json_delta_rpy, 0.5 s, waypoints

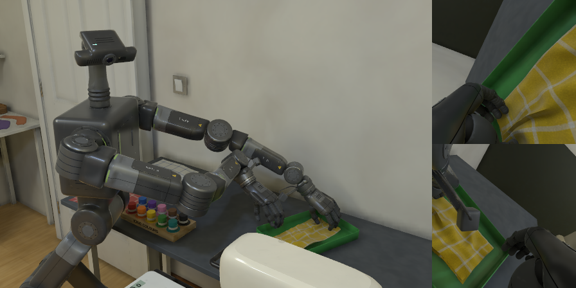R 529 51 97, 13 -7 -99, 84 -52 15, 70, tips 15 5 125, 21 89 126, 4 90 125, -12 90 121, -27 88 109. L 731 180 20, 24 26 -94, -77 63 -2, 41, tips 15 -19 124, 20 -74 125, 4 -75 125, -12 -75 122, -28 -77 109. Base. Camera 512 -1208 831, -12 93 -35, 99 13 0

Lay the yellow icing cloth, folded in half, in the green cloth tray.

{"right": {"position": {"x": 0.1, "y": 0.2, "z": -0.1}, "thumb": {"thumb_x": 0.1, "thumb_y": -0.3, "thumb_z": 0.0}, "middle": {"middle_x": 0.0, "middle_y": -0.2, "middle_z": 0.0}, "ring": {"ring_x": 0.2, "ring_y": 0.0, "ring_z": 0.0}, "little": {"little_x": -0.7, "little_y": 3.5, "little_z": -1.5}}, "left": {"position": {"x": -3.8, "y": 3.2, "z": -1.2}, "rotation": {"roll": 0.4, "pitch": 0.0, "yaw": -1.3}, "grip": 0.59, "thumb": {"thumb_x": -0.1, "thumb_y": 5.8, "thumb_z": -0.1}, "index": {"index_x": 1.3, "index_y": -13.3, "index_z": 0.7}, "middle": {"middle_x": 0.0, "middle_y": -6.6, "middle_z": -0.1}, "ring": {"ring_x": 0.0, "ring_y": -6.7, "ring_z": 0.0}, "little": {"little_x": 0.0, "little_y": -6.6, "little_z": 0.0}}, "base": {"forward": 0.1, "left": -0.1, "turn_left": 0.0}}
